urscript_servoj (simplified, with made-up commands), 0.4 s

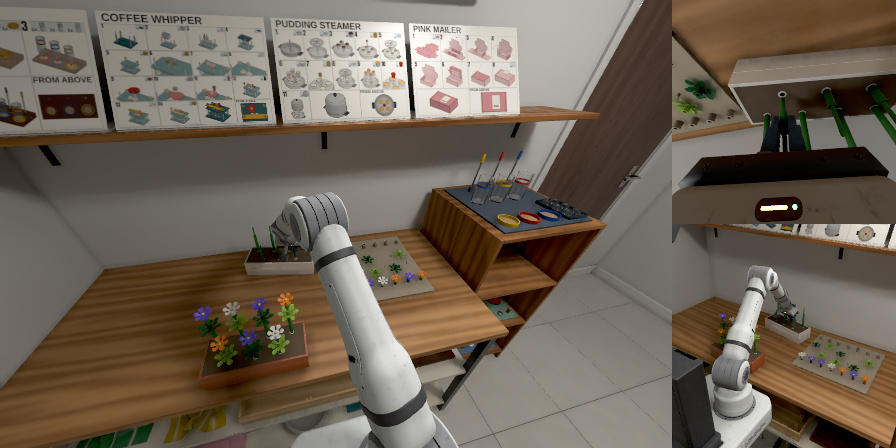R joints -16 48 82 -31 27 52, 777 149 129, 49 -10 -87, 19 98 -1, 10. Torso joints 536. Base. Camera 10 131 765, 81 -18 -56, -21 -98 0
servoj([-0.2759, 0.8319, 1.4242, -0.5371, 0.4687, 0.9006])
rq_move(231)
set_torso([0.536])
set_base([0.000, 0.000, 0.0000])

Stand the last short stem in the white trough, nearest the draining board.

servoj([-0.2724, 0.8490, 1.4250, -0.5441, 0.4474, 0.9119])
rq_move(254)
set_base([0.000, 0.000, -0.0001])
